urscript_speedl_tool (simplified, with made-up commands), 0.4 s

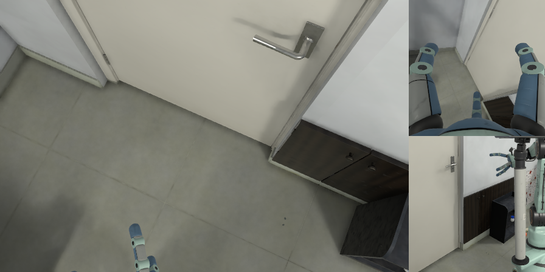R -146 746 -24, -40 36 84, 91 9 39, 142, tips 0 -82 147, 71 41 147, -71 41 147. Camera 1927, -1 97 25, 100 1 0

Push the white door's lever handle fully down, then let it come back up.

speedl(in_tool([-0.013, 0.120, 0.093, -0.07, 0.08, -0.16]), a=5)
rq_move(0)
set_thumb([0.000, 0.000, 0.000])
set_index([0.000, 0.000, 0.000])
set_middle([0.000, 0.000, 0.000])
